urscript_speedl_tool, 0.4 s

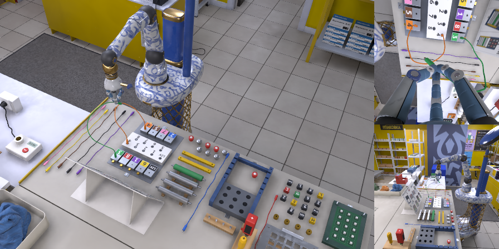R -306 1244 1336, 3 100 -3, -77 1 -63, 0, tips 0 -6 148, 5 4 149, -7 3 149. Base. Camera 2382, 3 72 69, 100 -4 0

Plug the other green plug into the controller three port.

speedl(in_tool([0.190, -0.044, 0.085, -0.94, -0.08, 0.59]), a=5)
rq_move(235)
set_thumb([0.000, 0.000, 0.000])
set_index([0.000, 0.000, 0.000])
set_middle([0.000, 0.000, 0.000])
set_base([0.000, 0.000, 0.000])
